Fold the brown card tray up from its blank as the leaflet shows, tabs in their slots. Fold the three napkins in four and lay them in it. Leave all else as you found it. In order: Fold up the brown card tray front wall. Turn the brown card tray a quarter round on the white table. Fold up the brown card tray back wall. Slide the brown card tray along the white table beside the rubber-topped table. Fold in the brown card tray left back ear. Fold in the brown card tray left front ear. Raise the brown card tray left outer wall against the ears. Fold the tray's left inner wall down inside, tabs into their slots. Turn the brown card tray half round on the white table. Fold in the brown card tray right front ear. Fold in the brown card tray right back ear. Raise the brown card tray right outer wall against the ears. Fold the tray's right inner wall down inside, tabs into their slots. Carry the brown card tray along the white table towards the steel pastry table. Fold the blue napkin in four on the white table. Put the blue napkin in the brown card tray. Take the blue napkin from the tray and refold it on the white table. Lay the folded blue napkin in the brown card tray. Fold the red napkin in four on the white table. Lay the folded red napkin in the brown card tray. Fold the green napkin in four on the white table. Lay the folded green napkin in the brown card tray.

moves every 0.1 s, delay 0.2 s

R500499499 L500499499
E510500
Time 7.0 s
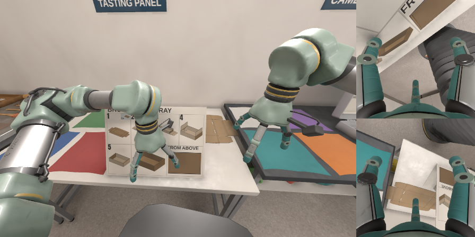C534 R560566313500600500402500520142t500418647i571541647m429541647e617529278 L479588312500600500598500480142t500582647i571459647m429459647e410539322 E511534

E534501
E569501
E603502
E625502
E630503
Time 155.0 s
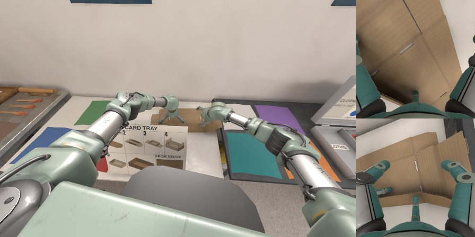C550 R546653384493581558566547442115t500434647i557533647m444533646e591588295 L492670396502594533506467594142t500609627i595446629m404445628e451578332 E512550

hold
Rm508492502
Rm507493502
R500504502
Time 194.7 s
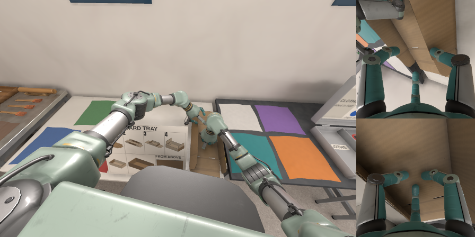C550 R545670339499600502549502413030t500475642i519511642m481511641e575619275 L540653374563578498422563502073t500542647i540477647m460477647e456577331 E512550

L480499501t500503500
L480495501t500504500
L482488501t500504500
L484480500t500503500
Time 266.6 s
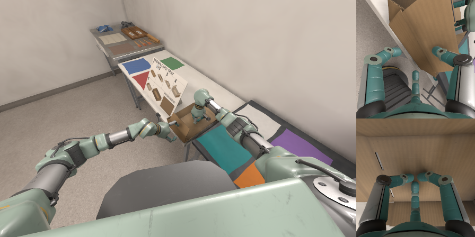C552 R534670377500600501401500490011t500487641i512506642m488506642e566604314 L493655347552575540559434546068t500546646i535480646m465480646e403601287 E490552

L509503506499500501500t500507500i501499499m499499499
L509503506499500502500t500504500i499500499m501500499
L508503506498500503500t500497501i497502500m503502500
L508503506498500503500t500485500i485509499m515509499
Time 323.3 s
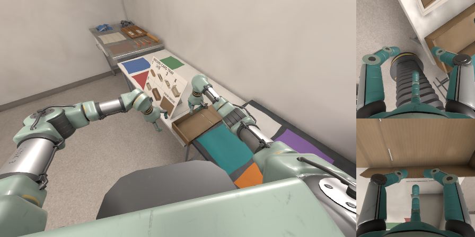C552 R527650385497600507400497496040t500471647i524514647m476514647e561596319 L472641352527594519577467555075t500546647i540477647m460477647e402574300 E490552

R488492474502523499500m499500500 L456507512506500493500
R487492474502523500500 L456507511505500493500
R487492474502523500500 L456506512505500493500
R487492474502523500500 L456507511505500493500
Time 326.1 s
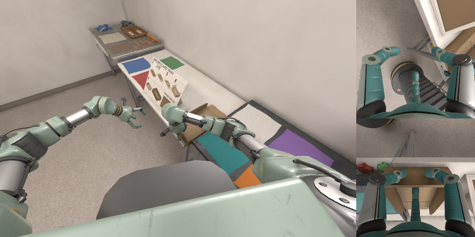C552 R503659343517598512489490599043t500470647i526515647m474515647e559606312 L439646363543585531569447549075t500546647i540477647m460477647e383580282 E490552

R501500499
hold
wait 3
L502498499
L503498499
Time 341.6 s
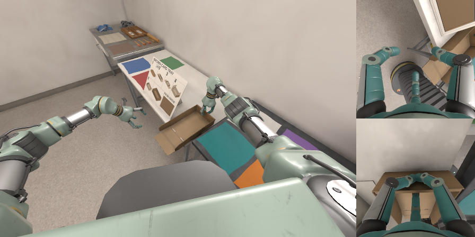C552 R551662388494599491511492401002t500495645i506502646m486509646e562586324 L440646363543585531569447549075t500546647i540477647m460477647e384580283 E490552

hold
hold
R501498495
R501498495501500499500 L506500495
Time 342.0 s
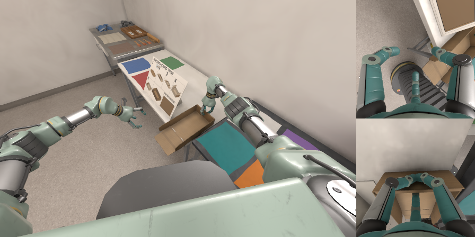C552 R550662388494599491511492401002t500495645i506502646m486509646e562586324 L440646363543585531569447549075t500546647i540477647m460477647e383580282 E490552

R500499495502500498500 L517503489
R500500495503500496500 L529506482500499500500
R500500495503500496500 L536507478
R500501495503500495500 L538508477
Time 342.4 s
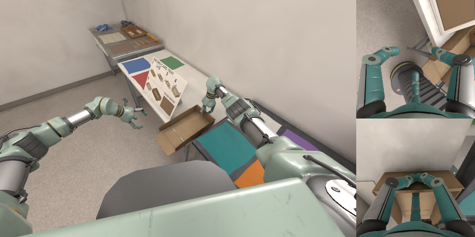C552 R550662387495600493510493401002t500494645i506502646m486508646e563587323 L442647361543585531569447549075t500546647i540477647m460477647e384581282 E490552

R500502495504500495500 L538508477500499500500
R499502496 L538508477
R500502496502500497500 L538509476500499500500
Rm533481474 L537508482
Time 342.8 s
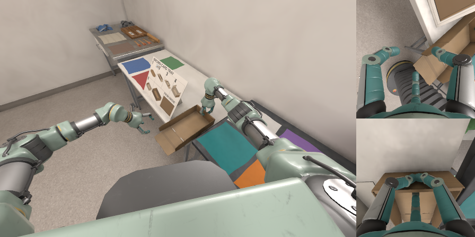C552 R550662387500600497510497401002t500494645i505502646m486508646e566590322 L454650354542585531568447550075t500546647i540477647m460477647e385584282 E490552

L537509494
L537510506
L536510513
L534509515
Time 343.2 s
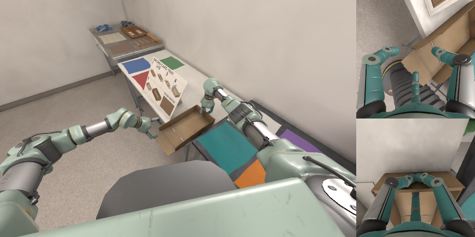C552 R550662388502600498510498401002t500494645i505502646m487508646e567591321 L466653349542585532568447551076t500546647i540477647m460477647e389588284 E490552

L530505514
L526503513
L524501513
L521500507
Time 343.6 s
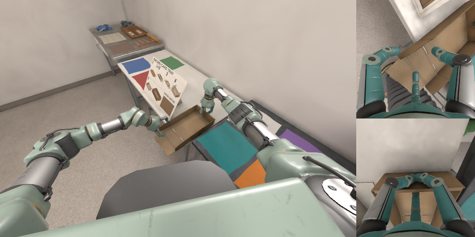C552 R550662387502600498510498401002t500494645i505502646m487508646e566591321 L477656354542585531568447551076t500546647i540477647m460477647e399592289 E490552

L517499496
L514499485
L514499479
L516499480
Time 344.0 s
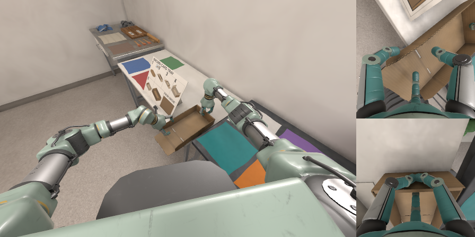C552 R550662387502600498510498401002t500494645i505502646m487508646e566591321 L484657356542585532568447551076t500546647i540477647m460477647e406593293 E490552

L519499482
Ri468483470 L522499486
L525499490
L526499495i498501500
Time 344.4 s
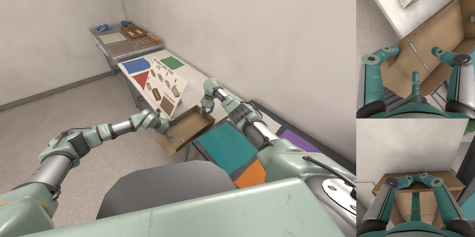C552 R550662387502600498510498401002t500494645i505502646m487508646e567591321 L489657350542585532568447551077t500546647i541477647m460477647e406594292 E490552

L526499499
L525499503i497501500
L524499508
L522499512
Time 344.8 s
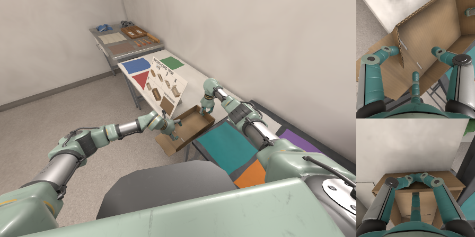C552 R550662387502600498510498401002t500494645i505502646m487508646e566591321 L497657348542585532568447551077t500546647i541476647m460477647e412596294 E490552

L520498516i497502499
L516498518
L512498521
L508499522i500502500
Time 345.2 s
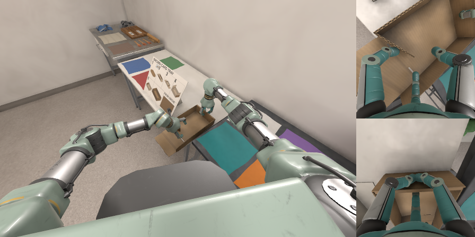C552 R550662387502600498510498401002t500494645i505502646m487508646e566591321 L504657352542585531568447551075t500546647i539476646m460477647e419596297 E490552

L505499522
L502498517i501502501
L501498510i502502501
L495498501
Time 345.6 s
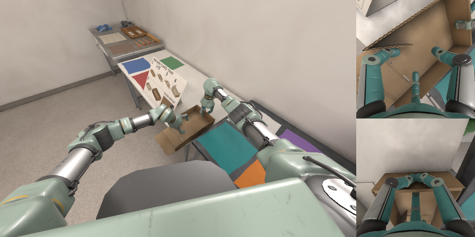C552 R550662387502600498510498401002t500494645i505502646m487508646e566591321 L507657359542585531568447551074t500546647i537477646m460477647e426595300 E490552

Rm533481475 L488499492i503501500
L481499485
L476500481i503500500
L474499479i503499500
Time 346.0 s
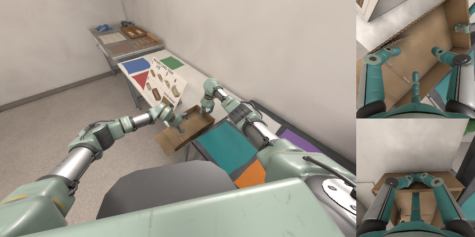C552 R550662387502600498510498401002t500494645i505502646m486508646e566591321 L507656361542585532568447551074t500546647i538479647m460477647e426594300 E490552

L473499476
L472499474i502499500
L472499473i500499500
L475499471i499499500
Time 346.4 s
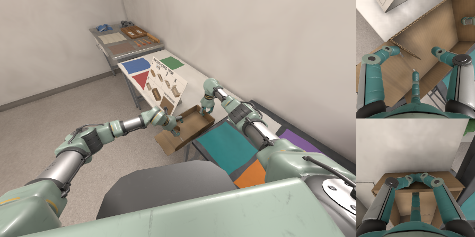C552 R550662387502600498510497401002t500494645i505502646m487508646e566591321 L497657353542585532568447551076t500546647i541478647m460477647e416595296 E490552

L480499467
L486499463
L489499460
L495499457
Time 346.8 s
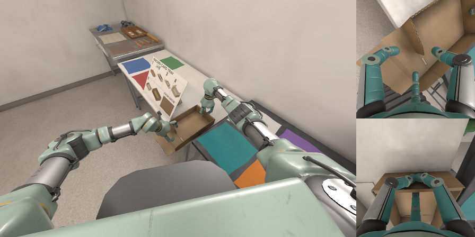C552 R550662387502600498510497401002t500494645i505502646m487508646e566591321 L489657344542585532568447551076t500546647i540477647m460477647e406596291 E490552

L506499452
L520500455
L533499469
L536499487
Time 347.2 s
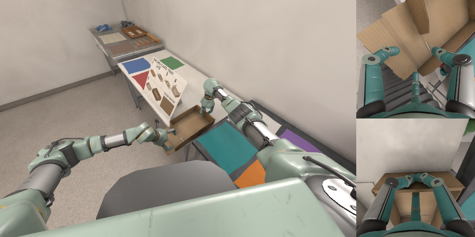C552 R550662388502600498510498401002t500494645i505502646m487508646e567591321 L488657330542585532568447551076t500546647i540477647m460477647e399598285 E490552

L532499503
L525499512
L520499517
L516498516
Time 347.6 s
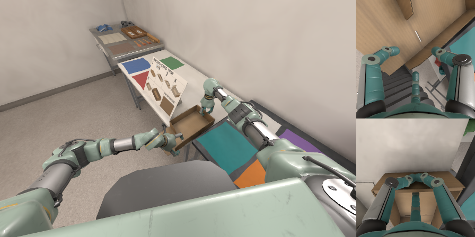C552 R550662388502600498510498401002t500494645i505502646m486508646e566591321 L499657325542585532568447551076t500546647i540477647m460477647e406602286 E490552

L510499510
hold
hold
hold
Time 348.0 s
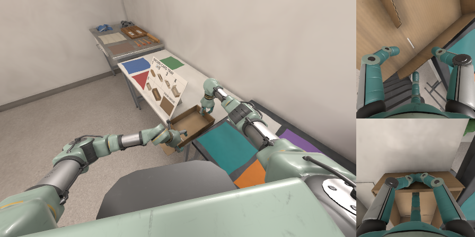C552 R550662388502600498510498401002t500494645i505502646m487508646e566591321 L504657330542585532568447551076t500546647i540477647m460477647e412602290 E490552

Rt500525482m532481476
hold
L499499499
hold
L498499500
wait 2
L500499499
hold
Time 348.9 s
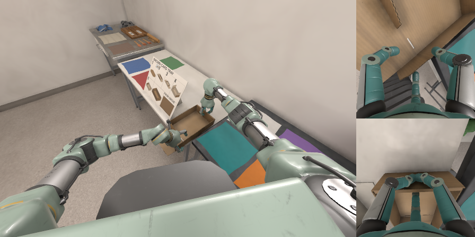C552 R550662388502600498510498401002t500494645i505502646m486508646e566591321 L504657330542585532568447551076t500546647i540477647m460477647e412602290 E490552

L499499499
L495499503
L489498508
L485498515501499500500e491492502
L484498519
L487499521
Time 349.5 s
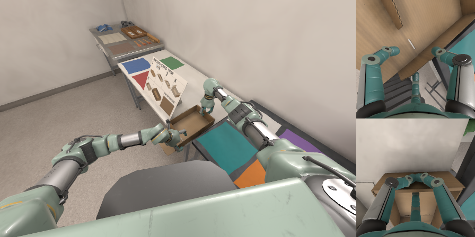C552 R550662388502600498510498401002t500494645i505502646m486508646e566591321 L503657331542585532568447551076t500546647i540477647m460477647e411602290 E490552

Rm533481473 L490499523m502500500
L495499525
L500498525m503501500
L505498525
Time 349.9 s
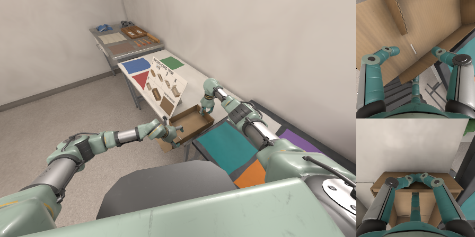C552 R550662388502600498510498401002t500494645i505503646m486507646e566591321 L498657338542585533568447551078t500546647i540477647m458476647e409599291 E490552

L508498523m504502500
L512499521
L516499519
L519499516m504503499
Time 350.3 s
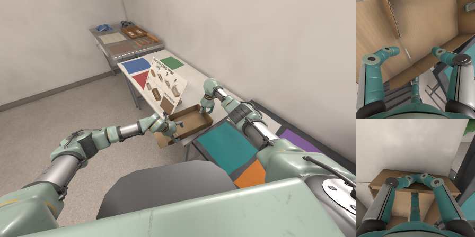C552 R550662388502600498510498401002t500494645i504503646m485507646e566591321 L499657346542585532568447551077t500546647i540477647m458476647e413597294 E490552

L521498513m505503499
L523498509m505504499
L524498505
L523499501m505504500
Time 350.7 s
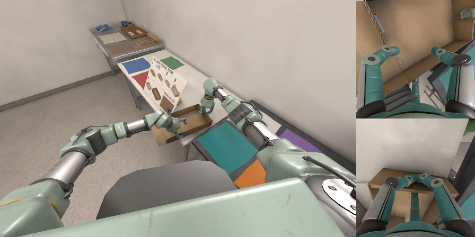C552 R550662388502600498510498401002t500494645i504503646m484506646e566591321 L505657352542585532568447551077t500546647i540477647m459476646e420597297 E490552

L521499497m505503500
L514499496m503501500
L507499496m498499500
L495499492m497498500
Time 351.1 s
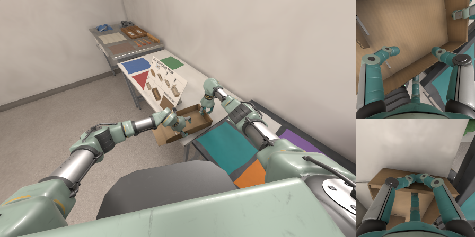C552 R550662387502600498510498401002t500494645i504503646m484506646e566591321 L512657353542585533568447551074t500546647i540477647m463479646e427597299 E490552

L485499487
L477499482
L474499480
L471499478
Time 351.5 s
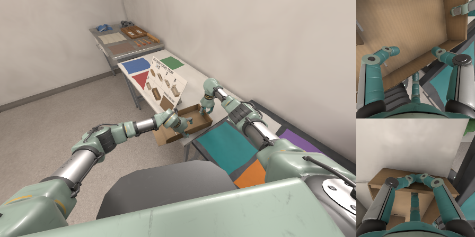C552 R550662387502600498510498401002t500494645i504503646m484506646e566591321 L513657352542585533568447551075t500546647i540477647m462478646e426597298 E490552

L467498476
L463498474
L463498474
L473498481
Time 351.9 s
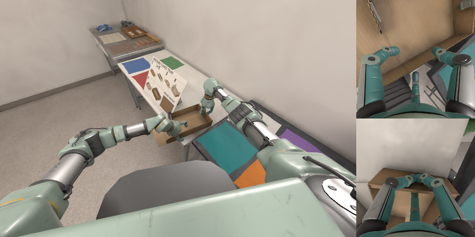C552 R550662387502600498510498401002t500494645i504503646m484506646e566591321 L503656345542585533568447551075t500546647i540477647m461477646e416598294 E490552

hold
L496499496
hold
hold
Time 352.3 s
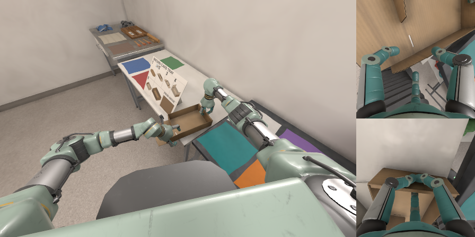C552 R550662388502600498510498401002t500494645i504503646m484506646e567591321 L494656338542585533567447551075t500546647i540477647m461477646e406598289 E490552

L501499491
L503499483499501499500
R500501496499500501500 L504499475
R499499496498500502500 L505499474
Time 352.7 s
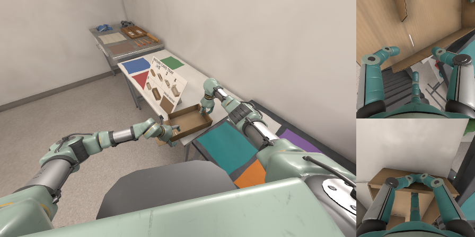C552 R550662388502600498510498401002t500494645i504503646m484506646e566591321 L494656338542585533568447551075t500546647i540477647m461477646e405598289 E490552

R499497496498500503500 L506499475
R498496496498499503500 L508500478
R496496495 L509500479
R495496494 L510500480
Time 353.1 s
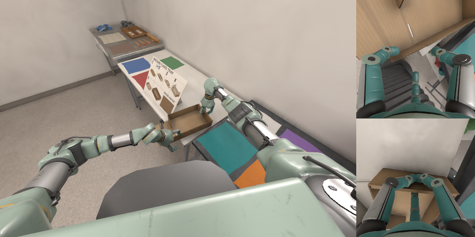C552 R550662387500600496510496401002t500494645i504503646m485506646e566590321 L495656330543585532568447551075t500546647i540477647m461477646e404600287 E490552

R493496493 L507499485
R493497493500500500500
R492497493
R493498493
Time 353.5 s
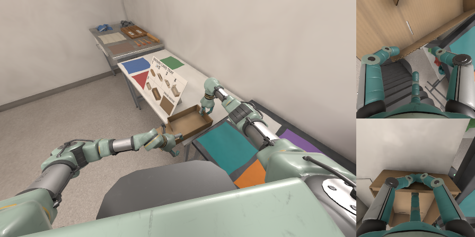C552 R548661386498600495511495401002t500494645i504503646m485507646e567591320 L498657323543585532568447551075t500546647i540477647m461477646e405602285 E490552

hold
R497498496
L500499499
hold
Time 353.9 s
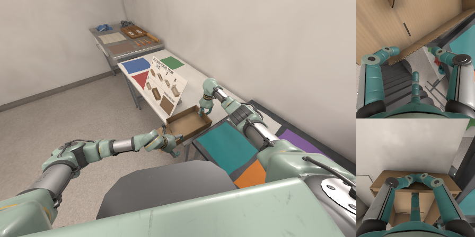C552 R546661384498600495511495401002t500494645i505503646m485507646e567592320 L498657323543585531568447551075t500546647i540477647m461477646e405602285 E490552

hold
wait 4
R499498499
hold
hold
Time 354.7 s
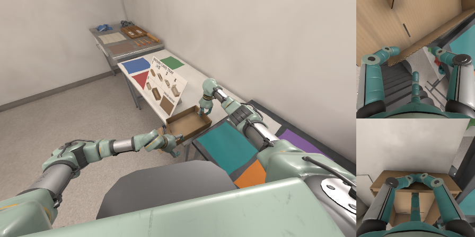C552 R546661384498600495510495401002t500494645i505503646m485507646e567592320 L498657323543585532568447551075t500546647i540477647m461477646e405602285 E490552

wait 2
R500498497500498500500
R500498497500496500500
R500498497500494500500
R500498498500494500500
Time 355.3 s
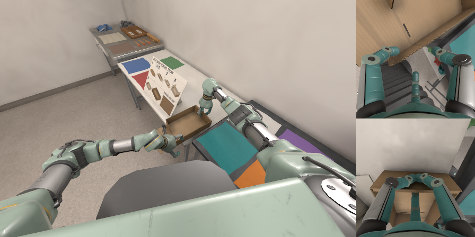C552 R546661385498600495511495401002t500494645i505503646m485507646e567592320 L498657323543585532568447551075t500546647i540477647m461477646e405602285 E490552

R500498498500494500500
R499499498500494500500
R499500497500495500500
R499500497
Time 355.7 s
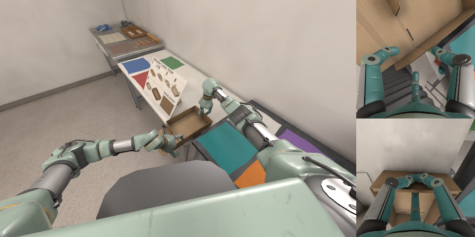C552 R546661385498600495517495402002t500494645i505503646m485507646e566592320 L498657323543585532568447551075t500546647i540477647m461477646e405602285 E490552

hold
hold
hold
R500499498
